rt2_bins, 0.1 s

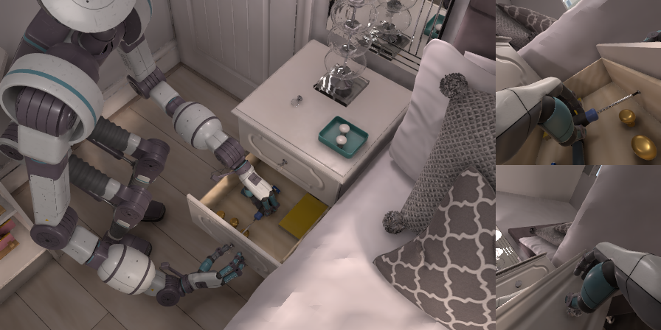R 522 -187 387, 46 89 0, 82 -43 38, 45, tips 30 26 153, 34 91 155, 9 91 154. L 589 23 374, 23 -11 -97, -88 39 -26, 25, tips 21 -34 153, 33 -77 154, 9 -80 154. Base. Camera 793 -895 2018, -15 55 -82, 97 23 -3

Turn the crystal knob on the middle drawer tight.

0 130 127 125 128 128 128 167 127 128 128 128 128 128 128 128 128 128 128 128 128 128 128 233 128 128 128 128 129 127 128 128 128 128 128 128
